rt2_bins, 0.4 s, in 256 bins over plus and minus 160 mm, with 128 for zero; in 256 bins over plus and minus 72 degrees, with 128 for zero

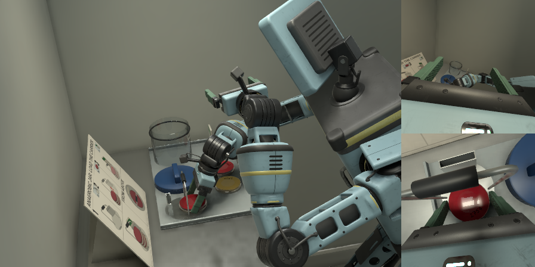R 565 -190 30, 47 4 -88, 9 -100 0, 92. L 427 19 512, 26 -96 -7, -96 -27 7, 110. Base. Camera 526 1376 1098, -1 -89 -46, -99 6 -10

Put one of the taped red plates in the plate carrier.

0 128 128 128 128 128 128 13 128 128 128 128 128 128 0 128 128 128
